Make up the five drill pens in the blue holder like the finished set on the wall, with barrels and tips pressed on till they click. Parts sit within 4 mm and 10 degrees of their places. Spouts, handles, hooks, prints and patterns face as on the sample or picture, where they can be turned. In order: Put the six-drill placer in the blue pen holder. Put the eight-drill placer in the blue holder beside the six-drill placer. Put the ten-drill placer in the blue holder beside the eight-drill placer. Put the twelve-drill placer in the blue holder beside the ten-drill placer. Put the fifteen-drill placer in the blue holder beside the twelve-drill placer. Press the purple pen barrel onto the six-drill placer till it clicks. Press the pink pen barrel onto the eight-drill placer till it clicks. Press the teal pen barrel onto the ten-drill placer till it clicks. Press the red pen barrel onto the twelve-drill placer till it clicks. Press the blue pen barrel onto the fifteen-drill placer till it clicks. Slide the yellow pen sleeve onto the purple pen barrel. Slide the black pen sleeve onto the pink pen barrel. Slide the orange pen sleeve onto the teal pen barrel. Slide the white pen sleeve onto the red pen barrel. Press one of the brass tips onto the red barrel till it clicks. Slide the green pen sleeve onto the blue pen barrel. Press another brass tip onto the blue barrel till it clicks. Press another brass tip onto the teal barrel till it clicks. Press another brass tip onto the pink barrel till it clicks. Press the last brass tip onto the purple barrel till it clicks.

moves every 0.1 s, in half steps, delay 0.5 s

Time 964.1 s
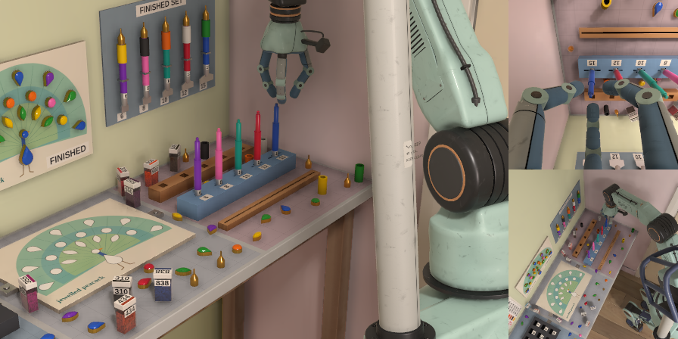C524 R516637647500600501407501463029t500478646i519511646m480511646e550545573

R531584463
R523584473
R514568484
R506548494
R502524496
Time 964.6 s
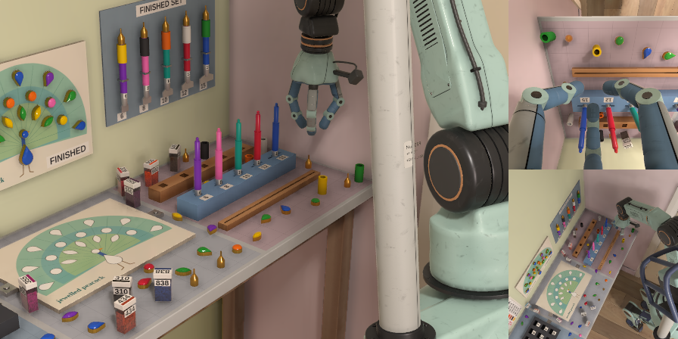C524 R530649631500600501407500463029t500478646i519511646m480511646e557537564

hold
R500500500
hold
hold
R500510500
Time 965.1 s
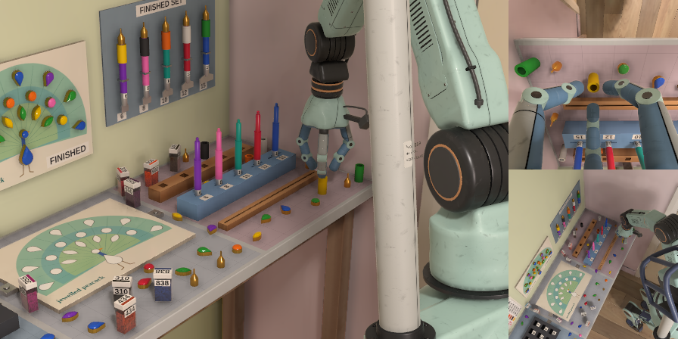C524 R535667625500600500407500463029t500478646i519511646m480511646e555540569

R500520500
R499524503
R500520500
R500512500
hold
hold
